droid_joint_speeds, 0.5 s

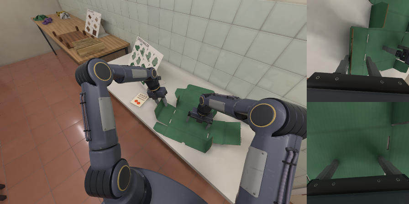R joints -20 57 -4 79 -21 52 32, 536 -41 15, 0 0 -100, -1 -100 0, 109. L joints 18 40 16 82 -7 59 -2, 537 199 88, 0 -42 -91, -1 -91 42, 45. Torso joints 450. Base. Camera 43 34 683, 61 28 -74, 42 -91 0

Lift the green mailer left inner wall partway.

[0.00, 0.00, 0.00, 0.00, 0.00, 0.00, 0.00, 0.00, -0.27, -0.05, -0.01, 0.00, -0.17, 0.06, 0.36, 0.60, 0.001, 0.000, 0.000, 0.000]
